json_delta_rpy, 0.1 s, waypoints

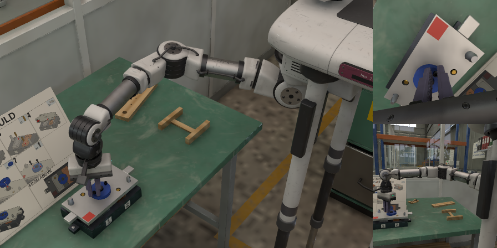R 537 538 890, 1 1 -100, 66 75 2, 11. Base. Camera -254 1119 1935, 48 -60 -64, -78 -62 0

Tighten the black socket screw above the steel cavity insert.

{"arm": {"position": {"x": 0.7, "y": 1.7, "z": 0.0}, "rotation": {"roll": 0.2, "pitch": 0.6, "yaw": -17.0}, "grip": 0.00}, "base": {"forward": -0.2, "left": -0.4, "turn_left": 0.0}}
